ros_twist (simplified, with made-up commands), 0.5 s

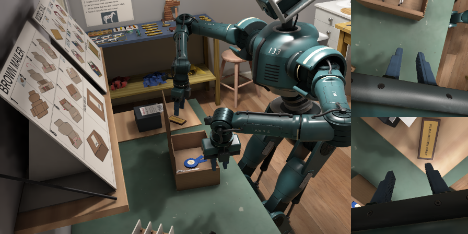R 399 -229 106, 11 -7 -99, -68 -73 -3, 56. L 453 257 160, -6 -25 -97, -97 24 -1, 26. Base. Camera 850 1035 884, -28 -81 -52, -93 37 -9

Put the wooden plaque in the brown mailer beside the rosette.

right_twist: {linear: {x: -0.016, y: -0.117, z: -0.046}, angular: {x: 0.16, y: 0.18, z: -0.57}}
right_gripper: {position: 0.056}
left_twist: {linear: {x: 0.000, y: 0.000, z: 0.000}, angular: {x: 0.00, y: 0.00, z: 0.00}}
left_gripper: {position: 0.026}
cmd_vel: {linear: {x: 0.000, y: 0.000}, angular: {z: 0.000}}
